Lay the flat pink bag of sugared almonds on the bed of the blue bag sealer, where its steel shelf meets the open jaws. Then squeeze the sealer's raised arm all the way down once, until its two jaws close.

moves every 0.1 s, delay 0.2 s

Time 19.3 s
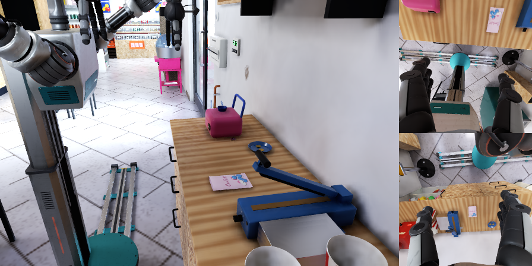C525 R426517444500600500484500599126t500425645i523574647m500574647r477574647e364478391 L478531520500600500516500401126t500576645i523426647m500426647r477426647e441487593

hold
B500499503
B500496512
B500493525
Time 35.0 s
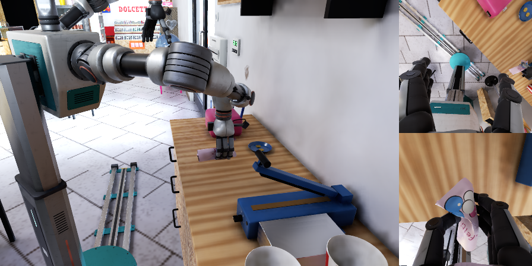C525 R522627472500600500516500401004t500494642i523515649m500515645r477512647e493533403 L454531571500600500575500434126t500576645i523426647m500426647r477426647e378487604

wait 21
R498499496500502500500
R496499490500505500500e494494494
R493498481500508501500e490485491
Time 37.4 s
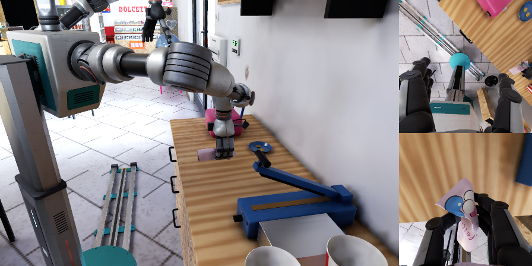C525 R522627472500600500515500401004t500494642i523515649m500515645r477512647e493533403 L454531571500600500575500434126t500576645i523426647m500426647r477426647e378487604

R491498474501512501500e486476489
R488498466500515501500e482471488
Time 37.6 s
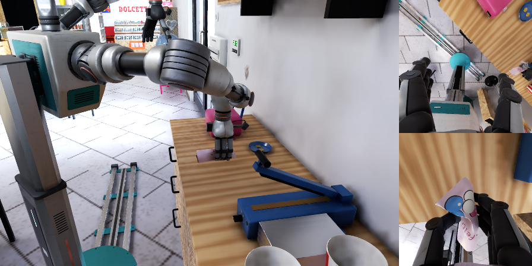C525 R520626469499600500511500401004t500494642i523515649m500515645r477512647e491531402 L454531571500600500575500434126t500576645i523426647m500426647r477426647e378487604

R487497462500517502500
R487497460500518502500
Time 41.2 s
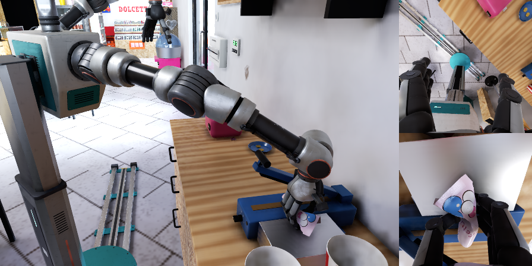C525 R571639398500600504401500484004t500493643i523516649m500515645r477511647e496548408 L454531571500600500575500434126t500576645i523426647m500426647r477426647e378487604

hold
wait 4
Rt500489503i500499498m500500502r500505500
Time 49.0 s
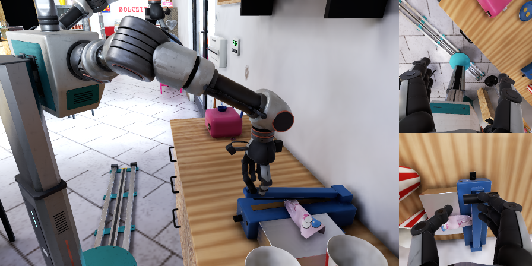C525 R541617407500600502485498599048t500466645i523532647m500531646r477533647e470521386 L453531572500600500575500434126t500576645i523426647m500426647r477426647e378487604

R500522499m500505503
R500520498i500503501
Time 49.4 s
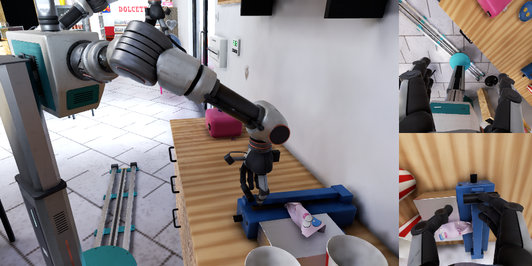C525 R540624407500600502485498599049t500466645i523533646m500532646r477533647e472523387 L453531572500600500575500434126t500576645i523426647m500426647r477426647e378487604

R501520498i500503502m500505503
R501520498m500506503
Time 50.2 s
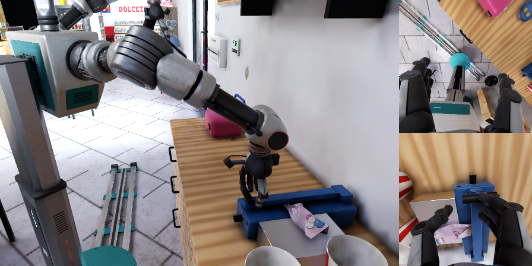C525 R540625407500600504485496599048t500466645i523532645m500531646r477533647e472525386 L453531572501600500575499434126t500576645i523426647m500426647r477426647e378487604

hold
Rm500511503
Ri500508504m500511503
R501519498t500498500i500510504m500514503r500502500
R501513498t500492500i500517503m500521502r500508500
R502506499t500487500i500525502m500529501r500513500
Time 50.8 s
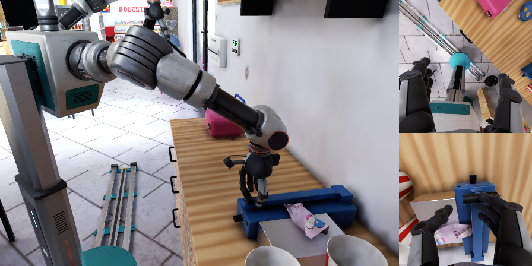C525 R540625407500600504485496599048t500466645i523532646m500531646r477533647e472525386 L453531572501600500575499434126t500576645i523426647m500426647r477426647e378487604

R503494501t500482500i500532499m500535498r500517500
R504483503t500480500i500537497m500540494r500519500
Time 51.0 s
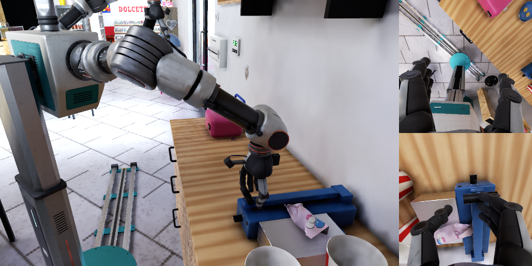C525 R540625406500600503485497599055t500462645i523535647m500535647r477537647e471525386 L453531572500600500575500434126t500576645i523426647m500426647r477426647e378487604

R505477503t500479500i500539493m500538491r500519500
R506476504t500480499i500538488m500532489r500515500
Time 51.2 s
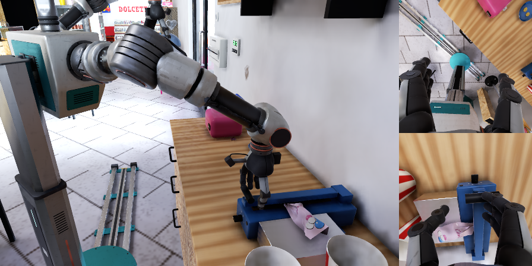C525 R540621406499600503484497599085t500453645i523549648m500555648r477547647e470522386 L454531571500600500575500434126t500576645i523426647m500426647r477426647e379487604

R509477502t500482500i500526491m500520491r500517500e499494501
R509477498t500489500i500502501m500501501r500515499e499494501
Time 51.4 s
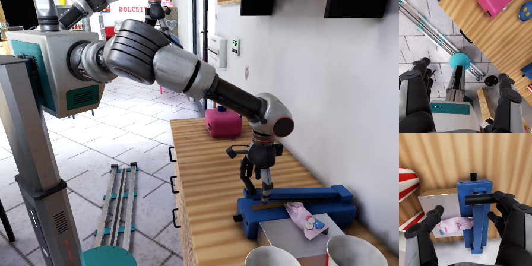C525 R541615406500600503484497599117t500444646i523568646m500578642r477556647e469521386 L453531571500600500575500434126t500576645i523426647m500426647r477426647e378487604

R507475498i500487508m500494506r500512499e499494501
R507474499t500495499i500483508m500486511r500509498
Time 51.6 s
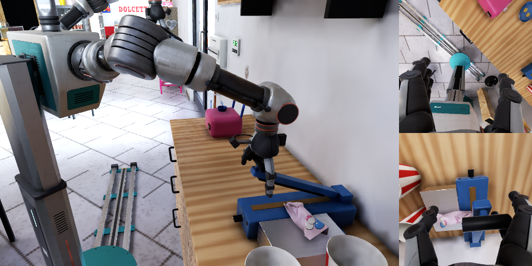C525 R544609408500600502485498599126t500433645i523589638m500598632r477563648e469520386 L454531572500600500576500435126t500576645i523426647m500426647r477426647e378487604

R508474501i500489505m500488509r500504499
R507477502m500483509r500499500
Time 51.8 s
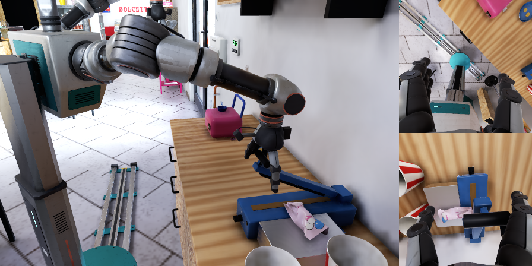C525 R546604408499600501485499599126t500428646i523585642m500598633r477573647e469519386 L455531571500600500575500434126t500576645i523426647m500426647r477426647e378487604

R499476501m500485507r500497501
R489474498m500488505r500497501
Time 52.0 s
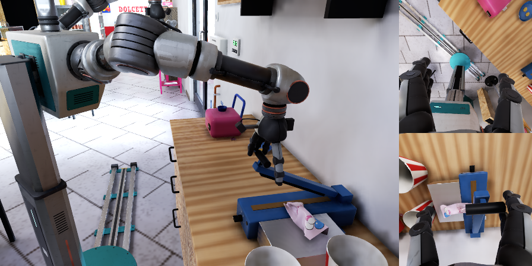C525 R547598407500600500484500599126t500425645i523576646m500590639r477578646e470518387 L453531571500600500575500434126t500576645i523426647m500426647r477426647e378487603

R478471496
R472468494r500499500e473484491
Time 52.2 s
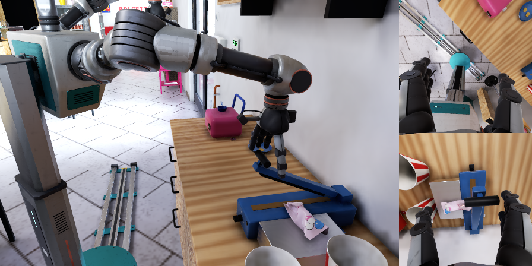C525 R547591408500600500484500599126t500424645i523574647m500578645r477575646e466514386 L454531572500600500575500434126t500576645i523426647m500426647r477426647e378487604

R473470495e474489491
R479476497e479490494
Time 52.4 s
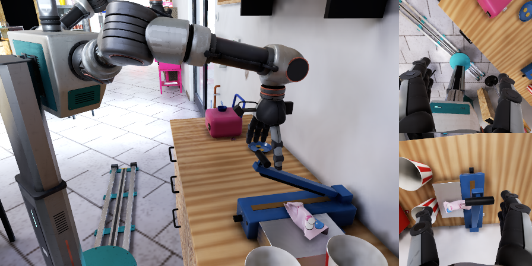C525 R543586407500600500484500599126t500424645i523574647m500575646r477575647e464512385 L455531571500600500575500434126t500576645i523426647m500426647r477426647e378487604

R487485498m500499500
R493491499
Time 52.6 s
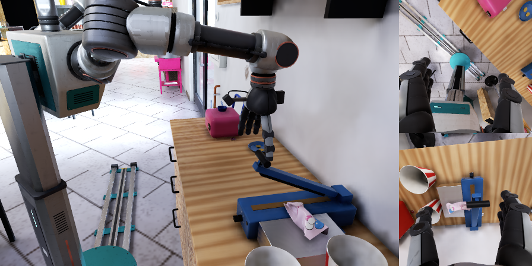C525 R536579406501600500484500599126t500424645i523574647m500575646r477574647e457509383 L453531571500600500575500434126t500576645i523426647m500426647r477426647e378487604

hold
R499499499
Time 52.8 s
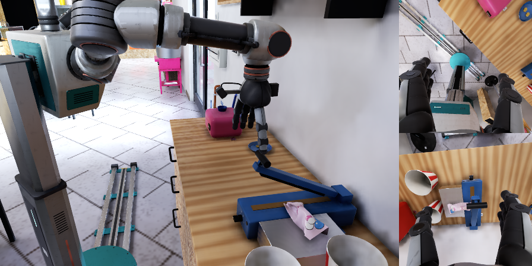C525 R533575405501600500484500599126t500424645i523574647m500574646r477574647e454507382 L454531571500600500575500434126t500576645i523426647m500426647r477426647e378487604

hold
hold
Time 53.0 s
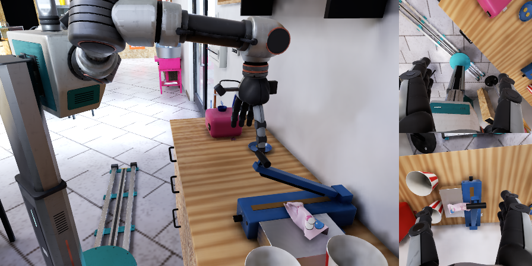C525 R532574405500600500484500599126t500424645i523574647m500574646r477574647e453507382 L454531571500600500576500434126t500576645i523426647m500426647r477426647e378487604

hold
hold
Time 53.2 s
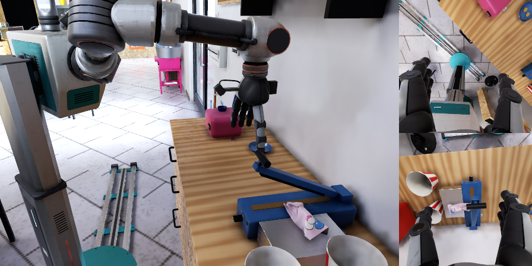C525 R532574405500600500484500599126t500424645i523574647m500574646r477574647e453507382 L454531571500600500575500434126t500576645i523426647m500426647r477426647e378487604

R500501500
hold
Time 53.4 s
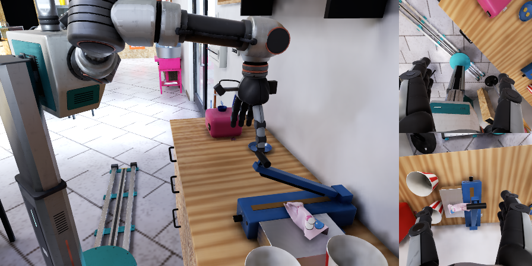C525 R532574405500600500484500599126t500424645i523574647m500574646r477574647e453507382 L454531571500600500575500434126t500576645i523426647m500426647r477426647e378487604

hold
hold
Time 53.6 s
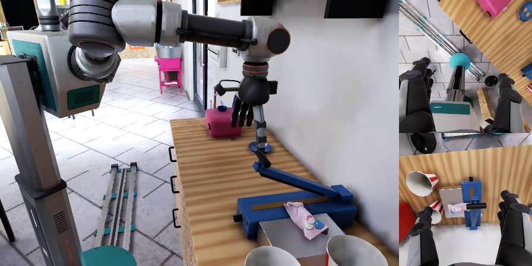C525 R532574405500600500484500599126t500424645i523574647m500574646r477574647e453507382 L454531571500600500575500434126t500576645i523426647m500426647r477426647e378487604

hold
hold
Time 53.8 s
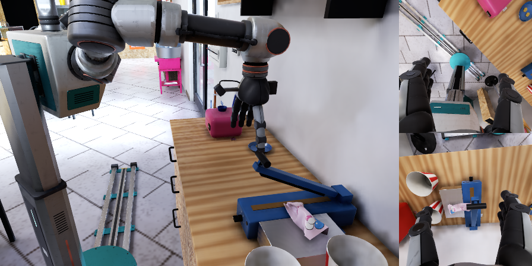C525 R532574405500600500484500599126t500424645i523574647m500574646r477574647e453507382 L454531571500600500575500434126t500576645i523426647m500426647r477426647e378487604

hold
hold
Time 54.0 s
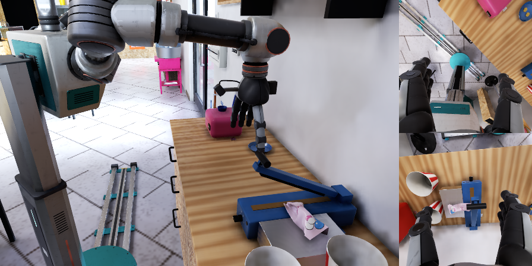C525 R532574405500600500484500599126t500424645i523574647m500574646r477574647e453507382 L454531571500600500575500434126t500576645i523426647m500426647r477426647e378487604

hold
hold
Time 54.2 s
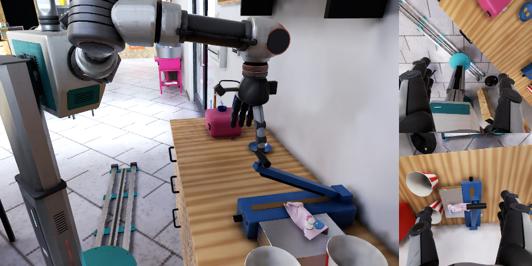C525 R532574405500600500484500599126t500424645i523574647m500574646r477574647e453507382 L454531571500600500575500434126t500576645i523426647m500426647r477426647e378487604

done
